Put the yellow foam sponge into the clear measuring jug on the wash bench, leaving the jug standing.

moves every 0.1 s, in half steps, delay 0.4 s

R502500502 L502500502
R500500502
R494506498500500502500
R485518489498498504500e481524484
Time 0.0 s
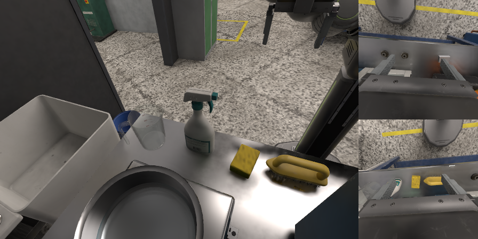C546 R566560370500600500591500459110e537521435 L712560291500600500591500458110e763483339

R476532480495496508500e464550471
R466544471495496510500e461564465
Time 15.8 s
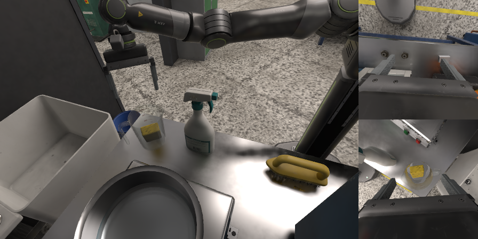C546 R458580360503596474403496474110e521554397 L712560291501600500591499458110e764483339

hold
hold
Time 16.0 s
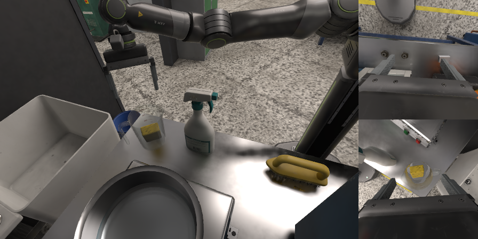C546 R458580360503596474403496474110e521554397 L712560291501600500591499458110e764483339

done
